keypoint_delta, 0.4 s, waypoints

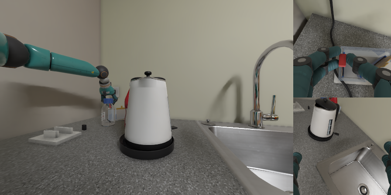R 275 -142 51, -41 42 81, 75 -36 56, 126, tips 0 -75 146, 12 74 147, -12 74 147. L -250 43 682, -2 77 64, 100 3 0, 6, tips 0 13 145, 12 -10 147, -12 -11 146. Base. Head 46 0. Camera 154, 0 0 100, 100 0 0

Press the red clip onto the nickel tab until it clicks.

R500500500 L500499500494499500507499500t500492497i500506497m500505498 B500500500 E504500
